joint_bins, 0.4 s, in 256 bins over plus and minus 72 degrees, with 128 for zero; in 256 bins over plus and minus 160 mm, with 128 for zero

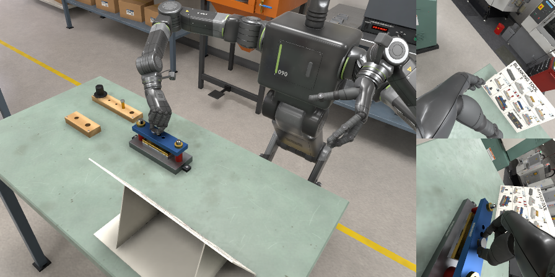R joints 98 76 -109 108 111 -40 -69, 451 -306 104, 39 -6 -92, 17 99 0, 11, tips 14 29 125, 15 64 126, 6 45 63, -10 43 56, -22 42 51. L joints 69 59 -25 138 69 -103 144, 405 214 370, 57 -68 -47, -55 -73 40, 96, tips 15 12 123, 21 -106 124, 4 -106 125, -13 -107 122, -28 -104 102. Torso joints 346. Base. Camera 1087 369 816, -63 -45 -63, -61 79 5

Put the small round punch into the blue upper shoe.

133 133 133 128 129 119 129 50 129 122 128 128 134 128 128 126 131 129 125 130 128 126 131 128 128 128 128 128 128 128 255 128 128 128 128 128 128 128 128 128 128 128 128 128 128 128 128 128 128 128
